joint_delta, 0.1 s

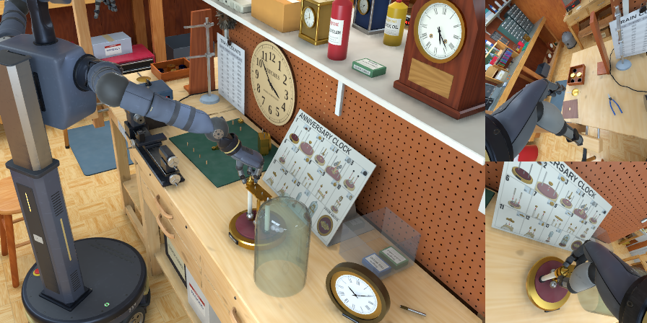R joints 65 139 -101 94 102 -25 9, 85 -765 179, 0 -1 -100, 57 -82 0, 11, tips 15 28 125, 15 63 126, 7 45 63, -10 42 56, -22 42 51. L joints 108 43 -71 102 78 -99 56, 542 175 456, 0 0 -100, -100 0 0, 96, tips 15 12 123, 21 -106 124, 4 -106 125, -13 -107 122, -28 -104 102. Torso joints 719. Base. Camera -1114 -1381 1111, 74 40 -54, 48 -88 0

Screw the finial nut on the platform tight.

R498501500502497502505489t501512496i502486496m500500500r500502499l500500500 L500500500500500500499500 B500500500
